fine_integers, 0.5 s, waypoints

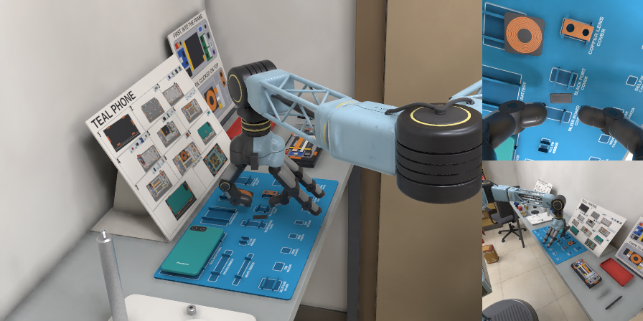R 641 133 33, 1 -1 -100, -99 -15 -1, 34, tips 0 -30 158, 30 124 157, 0 28 160, -30 119 162. Camera 318 1273 759, 27 -85 -46, -96 -27 -7
64149,13317,3309,23788,-20501,245,3405,0,-2957,15794,3034,12449,15720,0,2778,16000,-3034,11868,16221

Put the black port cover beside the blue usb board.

64239,13326,245,23938,-20361,59,3382,0,-2979,15837,3034,12460,15746,0,2802,16038,-3034,12422,15660
